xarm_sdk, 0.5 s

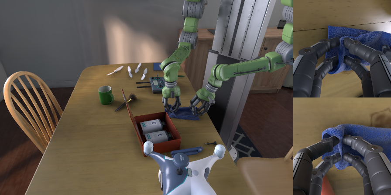R 338 -71 34, -8 7 -99, -78 61 11, 1, tips 18 -11 147, 18 7 148, -18 9 148, -18 -8 148. L 264 31 31, 29 -24 -93, 70 -60 38, 1, tips 19 8 147, 18 -9 147, -18 -8 147, -18 8 147. Camera 1032 475 672, -57 -62 -54, -74 68 0
right.set_servo_cartesian([338.0, -70.6, 33.9, 173.8, 0.0, -128.0])
right.set_gripper_position(8)
right.move_thumb(18.5, -10.5, 147.0)
right.move_index(18.4, 6.7, 147.8)
right.move_middle(-18.4, 8.5, 147.6)
right.move_ring(-18.4, -8.4, 147.7)
left.set_servo_cartesian([263.6, 31.1, 31.1, 157.7, -0.4, 49.7])
left.set_gripper_position(4)
left.move_thumb(18.8, 7.5, 147.0)
left.move_index(18.4, -9.1, 146.8)
left.move_middle(-18.4, -7.8, 147.5)
left.move_ring(-18.4, 8.1, 147.4)

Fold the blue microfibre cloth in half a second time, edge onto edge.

right.set_servo_cartesian([340.3, -72.1, 37.7, 172.8, -0.2, -129.2])
right.set_gripper_position(0)
right.move_thumb(18.4, 21.1, 127.7)
right.move_index(18.4, -35.9, 114.4)
right.move_middle(-18.4, -34.5, 115.8)
right.move_ring(-18.4, 36.1, 115.0)
left.set_servo_cartesian([264.6, 32.6, 36.7, 160.1, 0.2, 49.0])
left.set_gripper_position(0)
left.move_thumb(18.4, -23.9, 126.3)
left.move_index(18.4, 34.4, 115.5)
left.move_middle(-18.4, 35.0, 114.7)
left.move_ring(-18.4, -33.0, 116.5)
